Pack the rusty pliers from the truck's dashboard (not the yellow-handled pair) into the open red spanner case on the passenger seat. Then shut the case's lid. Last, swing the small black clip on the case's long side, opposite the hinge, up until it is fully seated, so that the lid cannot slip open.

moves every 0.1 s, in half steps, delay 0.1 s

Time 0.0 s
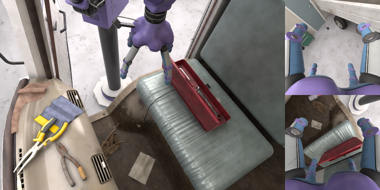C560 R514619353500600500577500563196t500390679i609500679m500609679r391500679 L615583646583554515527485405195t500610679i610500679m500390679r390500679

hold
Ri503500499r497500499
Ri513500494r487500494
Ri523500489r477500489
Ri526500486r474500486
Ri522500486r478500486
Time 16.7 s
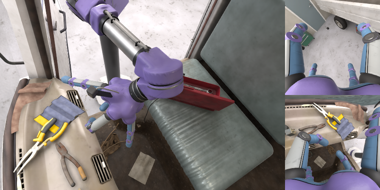C560 R473627299432573493532539586042t500469663i641500662m500530663r354500657 L615583646583554515527485405195t500610679i610500679m500390679r390500679

R426494449491504516500i503500497
R426492449492502521500i503500497
R424492446493498523500i503500497
R424494446495496525500i503500497
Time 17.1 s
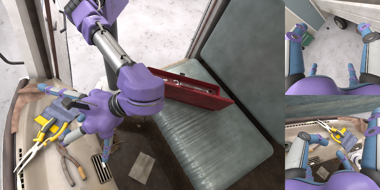C560 R456625288423564491529547583042t500469663i639500664m500530663r354500657 L615583646583554515527485405195t500610679i610500679m500390679r390500679

R426494449496496526500
R429494450498494527500i505500496
R438496456499494523500i506500495
R450498464499496518500
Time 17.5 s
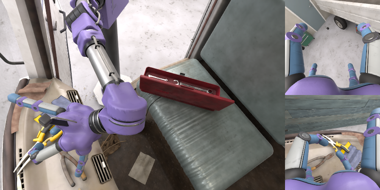C560 R441623277414549488518552583042t500469663i638500665m500530663r354500657 L615583646583554515527485405195t500610679i610500679m500390679r390500679

R462504472498498514500i505500496
R475514478497498510500i505500496
R483518487498498506500i505500496
R492518493i503500497
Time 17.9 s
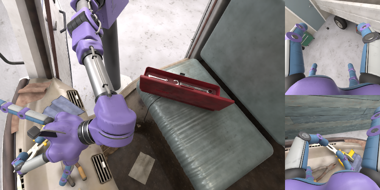C560 R433625272410542486513555583042t500469663i643500660m500530663r354500657 L615583646583554515527485405195t500610679i610500679m500390679r390500679

R499516498499500502500
R501516498
R500512500
R500506500
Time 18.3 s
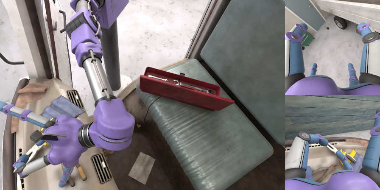C560 R432628272410540486512555583042t500469663i645500658m500530663r354500657 L615583646583554515527485405195t500610679i610500679m500390679r390500679

hold
hold
R506502500502498494500
R514504502505496491500
R517504505505496489500
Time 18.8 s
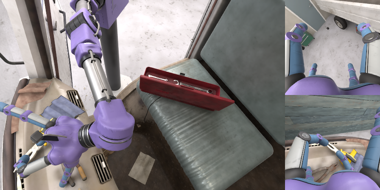C560 R433629272410542486512554583042t500469663i646500658m500530663r354500657 L615583646583554515527485405195t500610679i610500679m500390679r390500679

R515504506505498491500
R514506508505500491500
R514506510507500490500
R514504515507500490500
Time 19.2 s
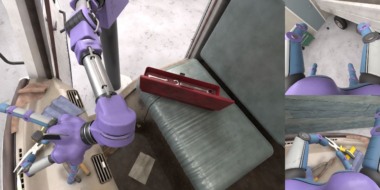C560 R436630273414548486514551585042t500469663i646500658m500530663r354500658 L615583646583554515527485405195t500610679i610500679m500390679r390500679

R514502517507502492500
R511502518509502492500
R512502516509502492500
R509502517509502492500
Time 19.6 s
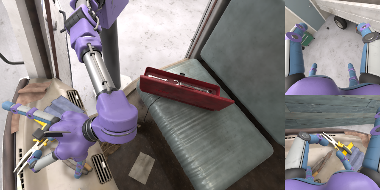C560 R439631276416554489518546587042t500469663i646500658m500530663r354500658 L615583646583554515527485405195t500610679i610500679m500390679r390500679

R508502515508502494500
R505500510
hold
R499500502502500501500
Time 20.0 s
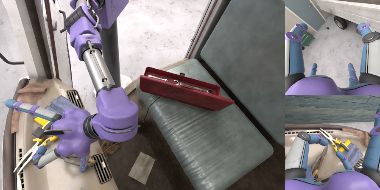C560 R441631279419558493521540589042t500469663i646500658m500530663r354500658 L615583646583554515527485405195t500610679i610500679m500390679r390500679

R500500500
hold
hold
R504502507502500499500
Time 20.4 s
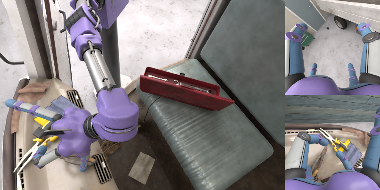C560 R441631279419558493521539590042t500469663i646500658m500530663r354500657 L615583646583554515527485405195t500610679i610500679m500390679r390500679

R509502513505500497500
R512502516507502498500
R511504514507502498500
R508504502507496498500
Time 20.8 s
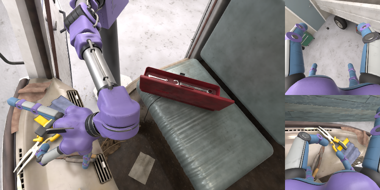C560 R442631281420559495521537590042t500469663i646500658m500530663r354500657 L615583646583554515527485405195t500610679i610500679m500390679r390500679

R503500490506490495500
R503498484506488493500
R503498482506488493500
R504500480506486493500
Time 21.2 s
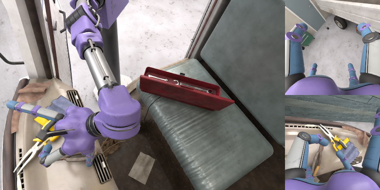C560 R444632281422562494518531593042t500469663i646500658m500530663r354500657 L615583646583554515527485405195t500610679i610500679m500390679r390500679

R504500480506486493500
R505504483507486492500
R509512484507486490500
R514526489510484486500
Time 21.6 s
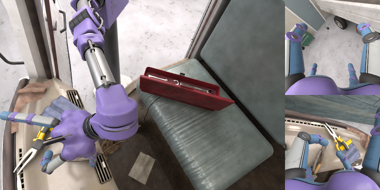C560 R445632277426566490510526596042t500469663i646500658m500530663r354500657 L615583646583554515527485405195t500610679i610500679m500390679r390500679

R521538494513484483500
R524544497516484482500
R524546497516484480500
R522546496515486479500
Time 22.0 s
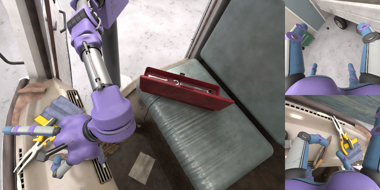C560 R449640275435575489501516599042t500469663i646500658m500530663r354500657 L615583646583554515527485405195t500610679i610500679m500390679r390500679

R520544496514486481500
R518538497511488483500
R513528498510490486500
R507516498
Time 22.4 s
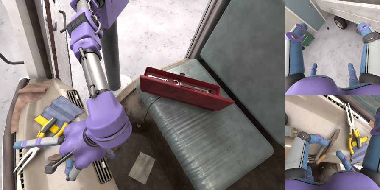C560 R454649275447584491493506600042t500469663i646500658m500530663r354500657 L615583646583554515527485405195t500610679i610500679m500390679r390500679

hold
hold
hold
hold
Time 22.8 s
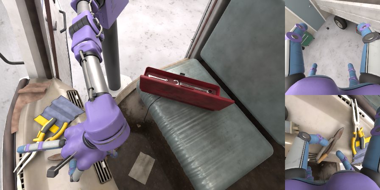C560 R455651275450586492490503599042t500469663i646500658m500530663r354500657 L615583646583554515527485405195t500610679i610500679m500390679r390500679

R497506497501498496500
R491512495500496494500
R490516493500496494500
R493518494
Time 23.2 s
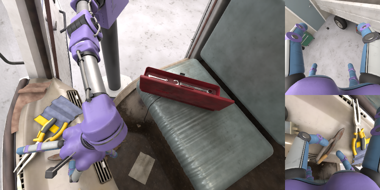C560 R454653274452587492489503599042t500469663i646500658m500530663r354500657 L615583646583554515527485405195t500610679i610500679m500390679r390500679

R497516497501498498500
R498514499501498498500
R500510500
R502510499
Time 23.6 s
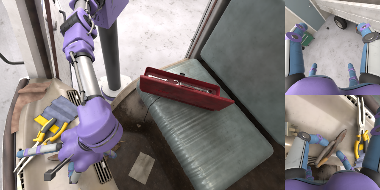C560 R453656273454588492488503599042t500469663i646500658m500530663r354500657 L615583646583554515527485405195t500610679i610500679m500390679r390500679

hold
hold
hold
hold
R498504499t500505500m499496500
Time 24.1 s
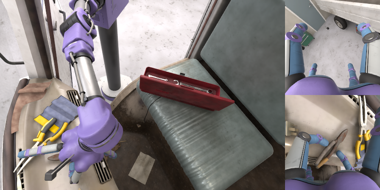C560 R454657273454588491488503599041t500470663i646500658m501530662r354500657 L615583646583554515527485405195t500610679i610500679m500390679r390500679

hold
Rm499496500
R500504500t500499501m499496501
Rm499496501
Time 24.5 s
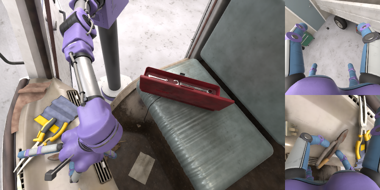C560 R453657273454588491488503599033t500474662i646500658m501526662r354500657 L615583646583554515527485405195t500610679i610500679m500390679r390500679

Rm499496501
Rt500498500m499496500
Rt500501500m499500500
Rt500504498i497500502m499495497r503500503
Rt500508496i492500506m499490493r507500506
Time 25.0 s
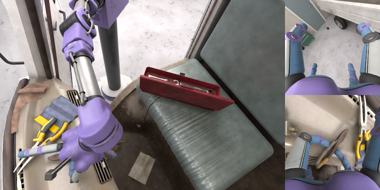C560 R454657273454588491488503599030t500473662i645500658m501523662r354500657 L615583646583554515527485405195t500610679i610500679m500390679r390500679

Rt500509495i492500506m499486491
Ri492500506m500490493r508500506
Rt500503500i492500506m500498501r508500506
Rt500500502i492500505m500504505r508500506
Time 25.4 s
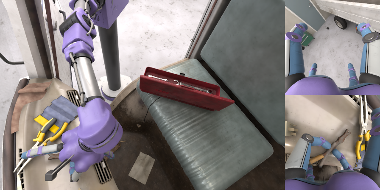C560 R453658273454588491488503599013t500480659i636500665m500513656r362500664 L615583646583554515527485405195t500610679i610500679m500390679r390500679

R499498502i492500505r508500505
R499494502t500501501i492500505m500500501r508500505
R501488502499500502500t500502499i493500504m500496498r508500505
R503486503t500503499i493500504m500495497r508500505
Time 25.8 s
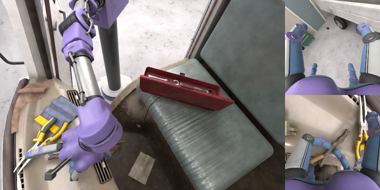C560 R453657273454588491488503599015t500481661i627500671m500515660r372500671 L615583646583554515527485405195t500610679i610500679m500390679r390500679

R503488503499500502500t500504498i493500504m500494496r508500505
R501494502t500505497i494500503m500493496r506500503
Rt500505497i494500503m500493496r504500502
Rt500505498m500494497
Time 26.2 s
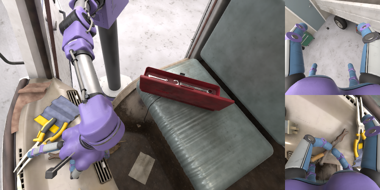C560 R454655274453588491488503599003t500486658i619500675m500508656r378500675 L615583646583554515527485405195t500610679i610500679m500390679r390500679

R500500500i497500502r504500502
Rt500503500m500497500
Rt500501501i494500503m500499502r507500503
Rt500497503i491500504m500504505r509500504
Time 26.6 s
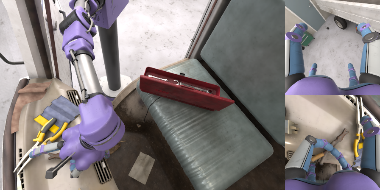C560 R454655274453588491488503599000t500489658i616500677m500505655r378500675 L615583646583554515527485405195t500610679i610500679m500390679r390500679

Rt500497503i499500500m500506505r504500502
Ri509500496m500505504r499500499
Rt500501501i516500492m500499500r494500496
Rt500505498m500492495r495500497
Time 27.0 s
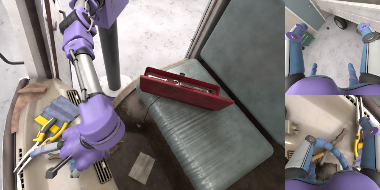C560 R454655274453588491488503599004t500487660i616500677m500510660r379500675 L615583646583554515527485405195t500610679i610500679m500390679r390500679

Rt500507496i503500498m500489492r499500500
Ri496500502m500491493r505500503
R500500500t500503499i491500504m500495498r509500504
Rt500497504i501500500m500505505r501500501
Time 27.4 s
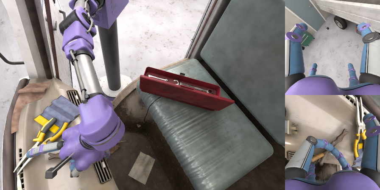C560 R454655274453588491488503599000t500490659i622500674m500505657r377500674 L615583646583554515527485405195t500610679i610500679m500390679r390500679

Rt500500504i526500483m500502505r476500483
Rm500501504
Rt500502502
Rt500503502m500498501
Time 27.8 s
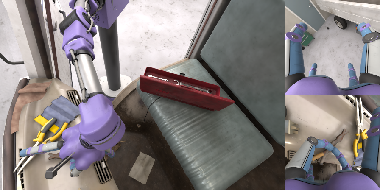C560 R454654274453588491487504599000t500491661i643500661m500508663r359501661 L615583646583554515527485405195t500610679i610500679m500390679r390500679

Rt500499501m500498499
Rt500503498i498500501m500492494r502500502
Rt500507495i494500505m500486489r505500504
R500500500t500508494i492500507m500485488r508500506
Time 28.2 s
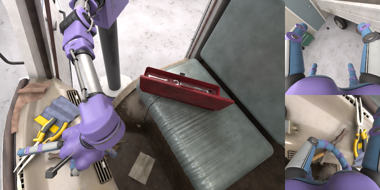C560 R454654274453588491488504599000t500492661i644500659m500507663r356500658 L615583646583554515527485405195t500610679i610500679m500390679r390500679

Rt500505497i492500506m500489492r508500506
Rt500502498i492500506m500493494r507499505
Rt500502497r505499504
Rt500501497i495500503m500494494r504500503
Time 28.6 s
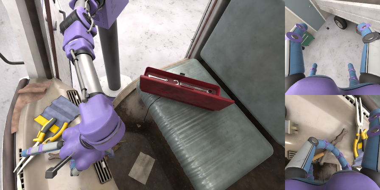C560 R454654274453588491488503599000t500492662i635500667m500506662r364500665 L615583646583554515527485405195t500610679i610500679m500390679r390500679

R498502499t500497499i499500500m500500497r500500501
R498504499500502500500t500489501i508500494m500512500r493500495
R498502499499506502500t500483502i513500490m500520501r489500492
R498502499499506502500t500484503i512500491m500519503r490500492
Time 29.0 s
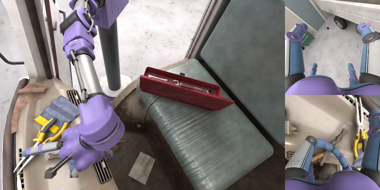C560 R454654274452588492489503599006t500486660i636500665m500511661r363500665 L615583646583554515527485405195t500610679i610500679m500390679r390500679

R499502498499504502500t500490502i507500494m500512502
R498500499500504500500t500498501m500504501
Rt500501500
R500504500t500502500
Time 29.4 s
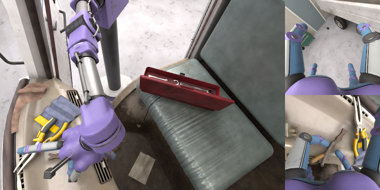C560 R454655274451587493492504600034t500473663i645500658m500526663r355500658 L615583646583554515527485405195t500610679i610500679m500390679r390500679

R498508499m500499500
R500510500t500501500
R500510500t500501500
R500510500t500501500m500499500
